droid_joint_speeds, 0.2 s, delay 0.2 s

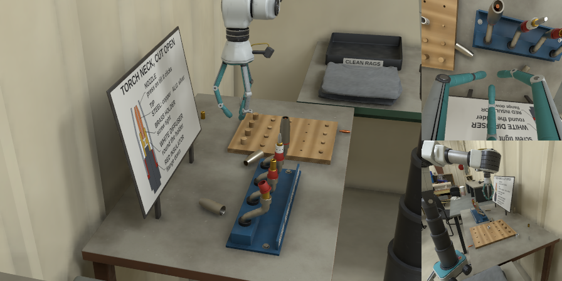R joints 59 66 -71 129 75 -85 19, 454 -258 206, 3 9 -100, 75 65 8, 26, tips 0 -19 199, 17 10 199, -17 10 200. Torso joints 503. Base. Camera 831 1052 869, -20 -86 -48, -97 24 -2

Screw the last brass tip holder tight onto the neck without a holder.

[-0.08, 0.35, 0.04, -0.25, 0.12, 0.14, -0.94, 0.85, 0.000, 0.000, 0.000, 0.000, 0.000, 0.000, 0.000, 0.000, 0.000, 0.000, 0.000, 0.000, 0.00]
